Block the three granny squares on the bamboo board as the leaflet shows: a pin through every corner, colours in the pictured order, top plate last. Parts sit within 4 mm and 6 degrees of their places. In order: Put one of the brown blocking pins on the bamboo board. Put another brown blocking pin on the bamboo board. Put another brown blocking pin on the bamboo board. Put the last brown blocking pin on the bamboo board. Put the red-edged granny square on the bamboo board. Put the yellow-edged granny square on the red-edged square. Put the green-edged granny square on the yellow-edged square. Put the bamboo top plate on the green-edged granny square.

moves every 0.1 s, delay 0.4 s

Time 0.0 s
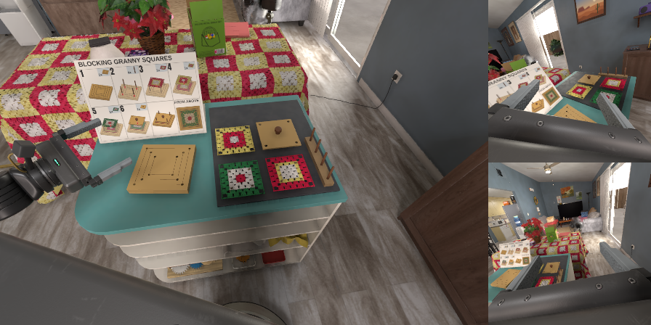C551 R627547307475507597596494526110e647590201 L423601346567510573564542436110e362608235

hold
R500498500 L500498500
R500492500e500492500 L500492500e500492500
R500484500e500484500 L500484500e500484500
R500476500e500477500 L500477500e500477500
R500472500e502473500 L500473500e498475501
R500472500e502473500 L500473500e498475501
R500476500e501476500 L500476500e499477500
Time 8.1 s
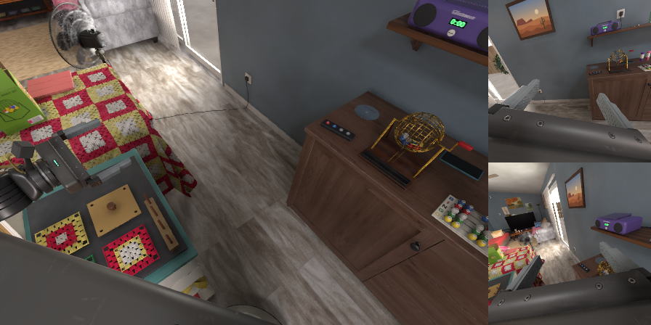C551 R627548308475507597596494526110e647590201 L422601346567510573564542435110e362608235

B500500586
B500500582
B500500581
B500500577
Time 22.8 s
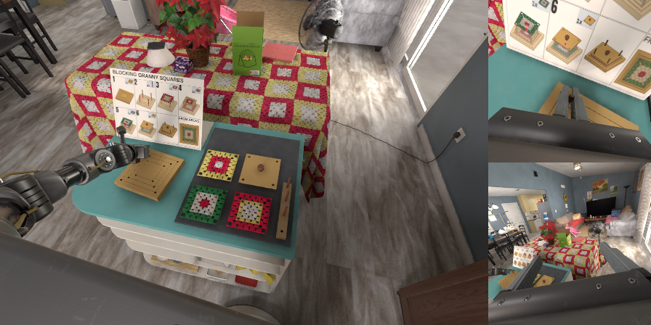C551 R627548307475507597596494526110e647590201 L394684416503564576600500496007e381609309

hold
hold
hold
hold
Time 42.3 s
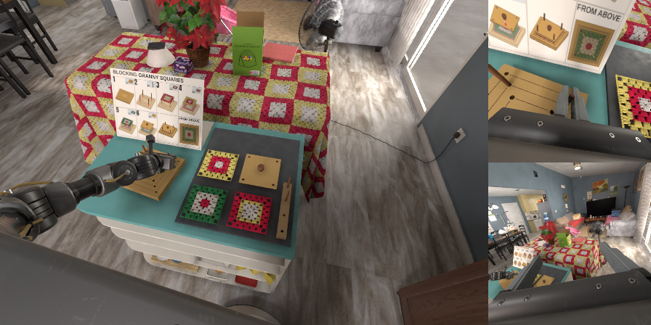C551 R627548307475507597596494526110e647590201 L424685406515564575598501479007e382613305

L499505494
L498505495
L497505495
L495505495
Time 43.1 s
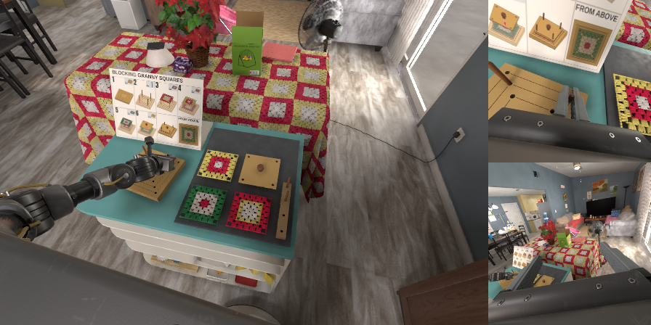C551 R627548307475507597596494526110e647590201 L424685404516563576598500479007e380613303

hold
L492505501
L492505502
L492505503
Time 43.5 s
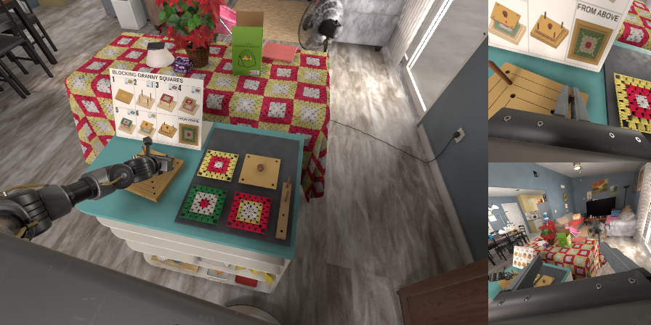C551 R627548307475507597596494526110e647590201 L423685404517564575598499479007e380613303

L495505504
L496505504
L496505505
L497504505
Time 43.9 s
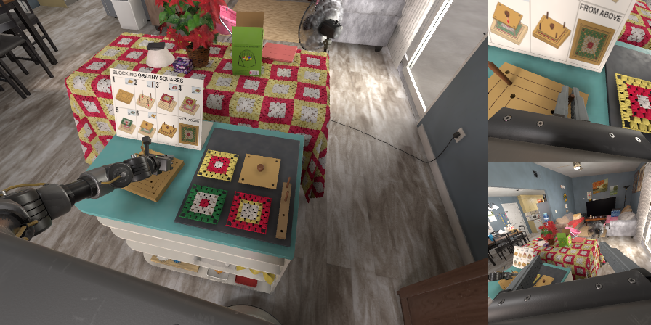C551 R627548307475507597596494526110e647590201 L422685404517564575598499479007e379612304

L498504506
L499504506
L500504504
L502504502
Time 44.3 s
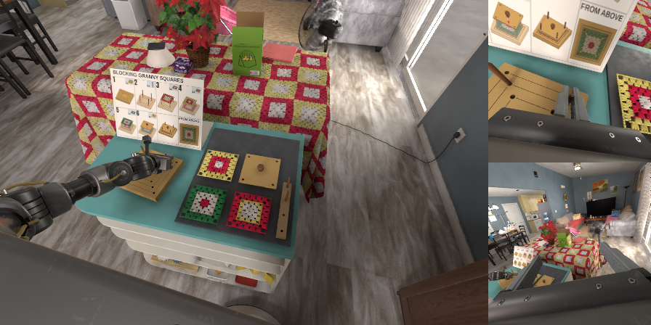C551 R627548307475507597596494526110e647590202 L422685405517565574598499479007e380612305

hold
L504504502
L505504502
L506504503
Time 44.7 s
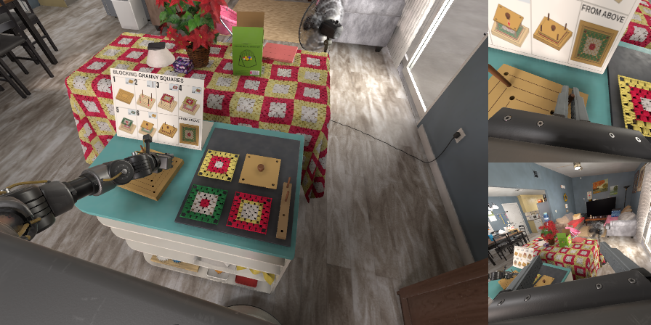C551 R627548307475507597596494526110e647590201 L422685406516565575598500479007e381612305

L506504503
L506504502
L505503501
L504503500
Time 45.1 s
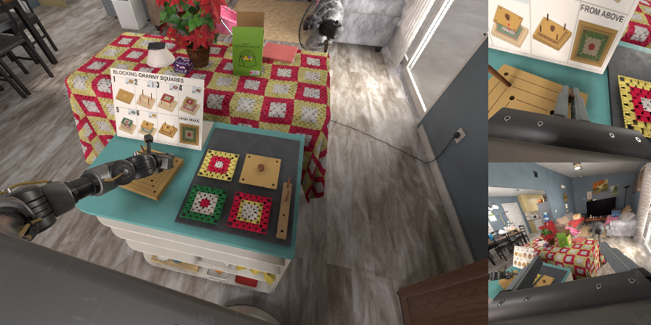C551 R627548307475507597596494526110e647590201 L423685406515565575598501479007e382613306

L504504499
L504504499
hold
L505503498
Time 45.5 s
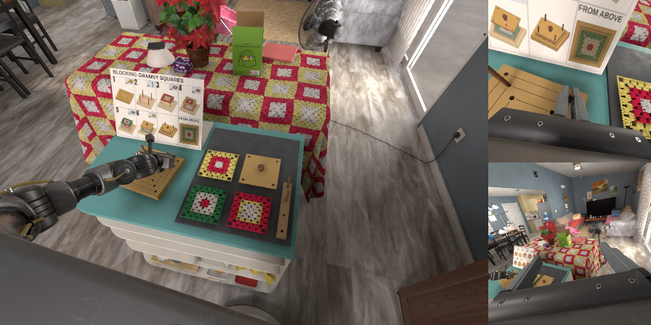C551 R627548307475507597596494526110e647590201 L424685406515564575598501479007e382613306

L505504497
L504504497
L502504497
L502504496
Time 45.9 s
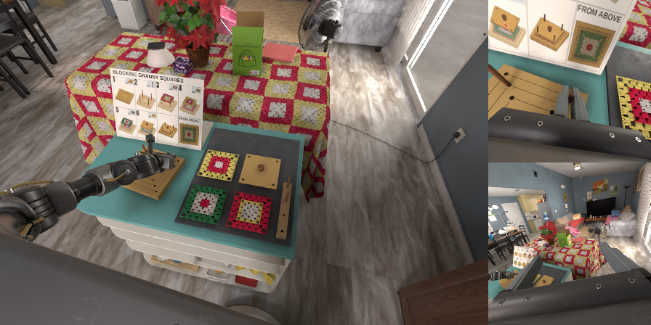C551 R627548307475507597596494526110e647590201 L424685406515564575598501479007e382613306

L502505495
L502505495
L502505494
L502505494
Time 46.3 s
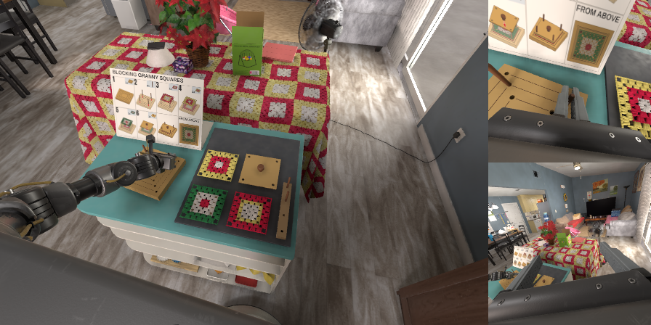C551 R627548307475507597596494526110e647590201 L424685406516564576598501479007e382613305

L501504494
L499504496
L498505497
L497505497
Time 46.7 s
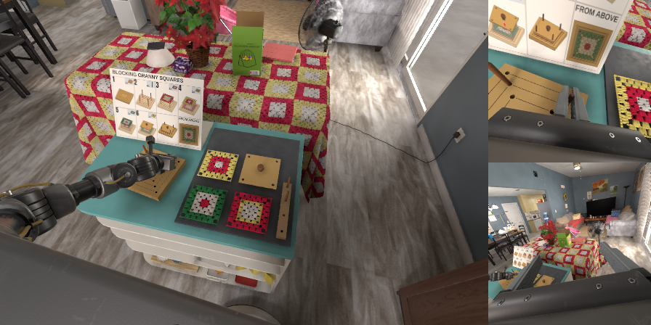C551 R627548307475507597596494526110e647590201 L425685405516563576598500479007e382613304

L497505496
L496504496
L495505496
L495505497
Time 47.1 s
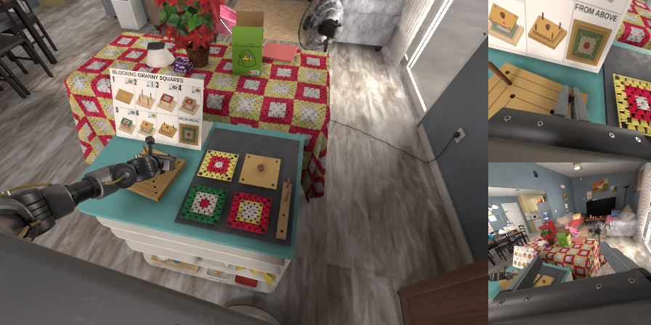C551 R627548307475507597596494526110e647590201 L424685404517563576598500479007e381613304

L495505497
L494505497
L493505497
hold
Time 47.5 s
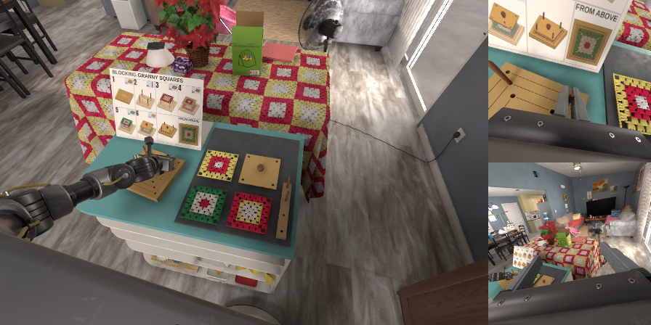C551 R627548307475507597596494526110e647590201 L424685404517563576598499479007e380613303

L494505498
L494505499
L494505500
L493505500
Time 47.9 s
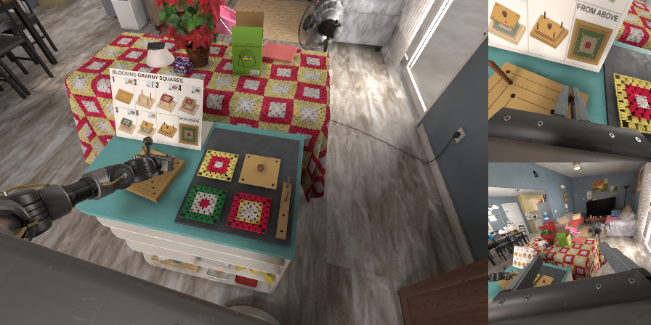C551 R627548307475507597596494526110e647590201 L423685404517563575598499479007e380613303

L493505500
L492505501
L494505502
hold
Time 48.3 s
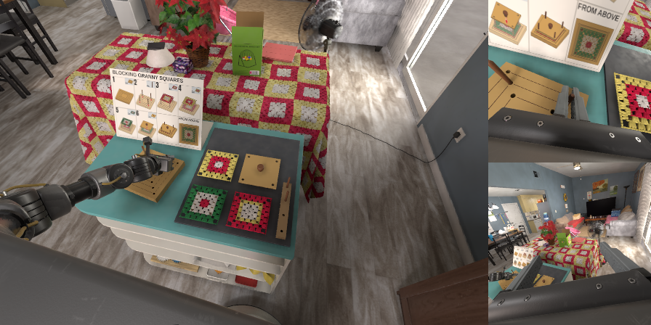C551 R627548307475507597596494526110e647590201 L423685404517564575598499479007e379613304

L496505502
L497505502
L497504503
L497504504
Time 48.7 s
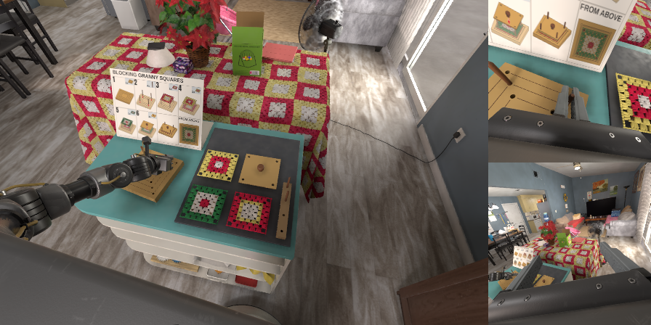C551 R627548307475507597596494526110e647590201 L422685404517564575598499479007e379612304

hold
L498504505
L498504505
L498504506
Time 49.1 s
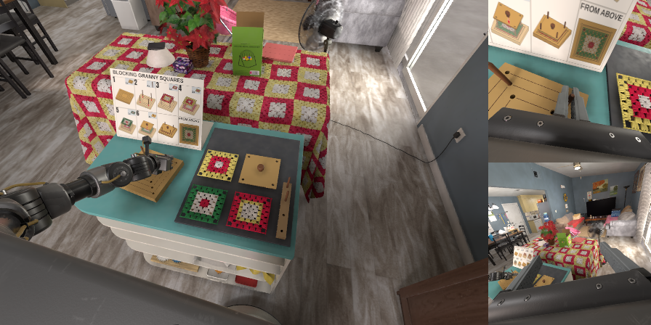C551 R627548307475507597596494526110e647590202 L422685405517565574598499479007e380612305

L500503504
hold
L501504503
L501504504
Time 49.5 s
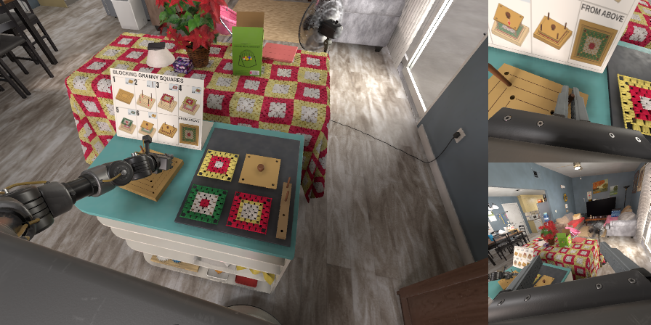C551 R627548307475507597596494526110e647590202 L422685405516565574598500479007e380612305

L502503504
L503503504
L503504502
L503504503
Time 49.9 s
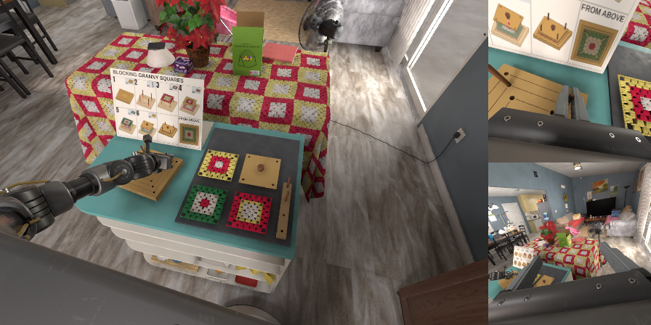C551 R627548307475507597596494526110e647590202 L422686406516565574598500479007e381612306

L504504502
L504504501
hold
L505504502
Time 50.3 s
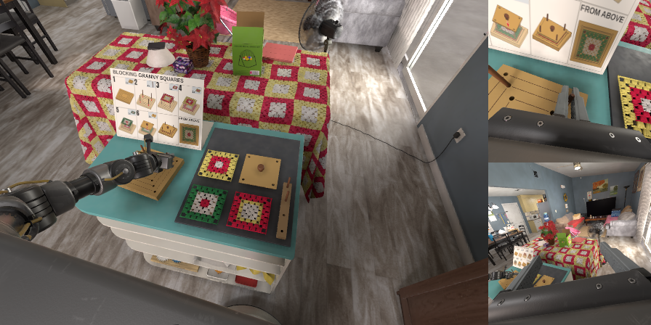C551 R627548307475507597596494526110e647590201 L422685406516565575598500479007e381612306

L506503502
L507503501
hold
hold
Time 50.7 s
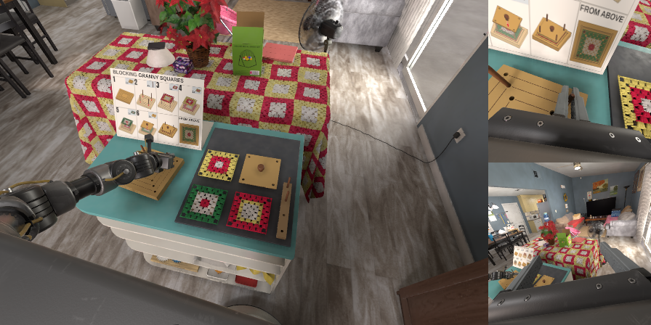C551 R627548307475507597596494526110e647590201 L423685407515565575598501479007e382613306

L503503499
hold
L504504498
hold
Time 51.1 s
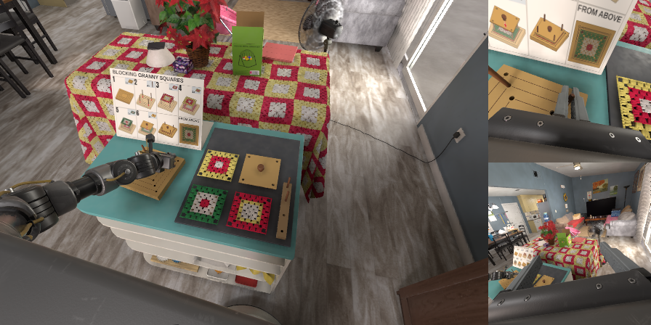C551 R627548307475507597596494526110e647590201 L424685406515564575598501479007e382613306

L504504497
L505504496
L505504496
L503504496
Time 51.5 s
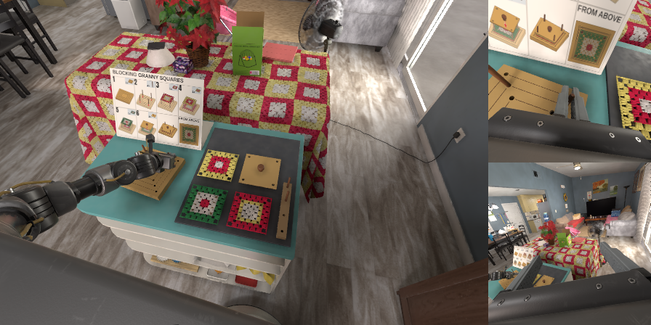C551 R627548307475507597596494526110e647590201 L424685406515564575598501479007e382613305

hold
L501504496
L501505495
hold
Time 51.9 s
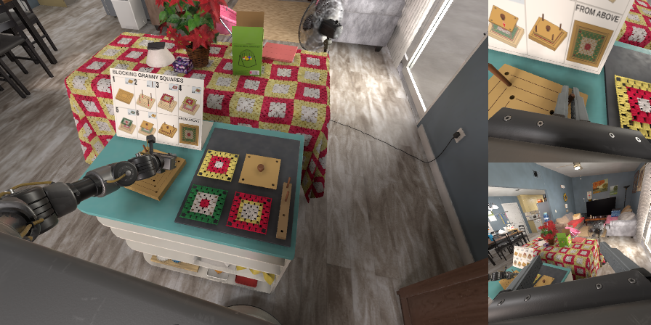C551 R627548307475507597596494526110e647590201 L425685406516564575598501479007e382613305

L500505494
L500505494
L500505494
L499505495
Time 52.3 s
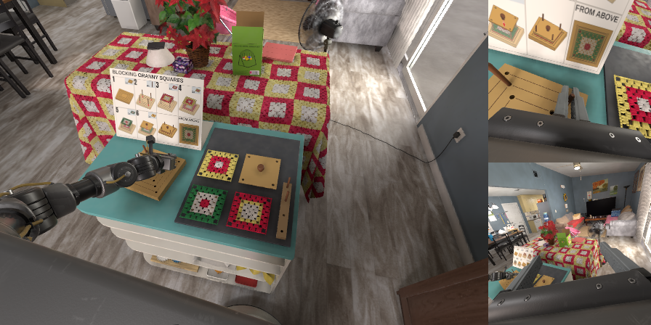C551 R627548307475507597596494526110e647590201 L425685405516563576598500479007e382613305

L498504495
L497505495
hold
hold
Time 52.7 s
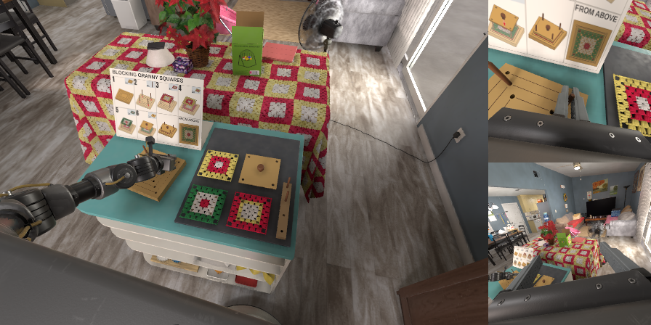C551 R627548307475507597596494526110e647590201 L425685404516563576598500479007e381613304

L499500500500500500500
hold
hold
hold
L500500500500500500500
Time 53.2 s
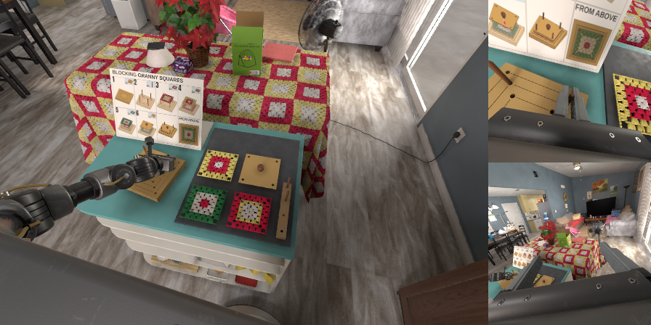C551 R627548307475507597596494526110e647590201 L424685404517563576598500479007e380613303

hold
hold
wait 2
L500500500500500500523
hold
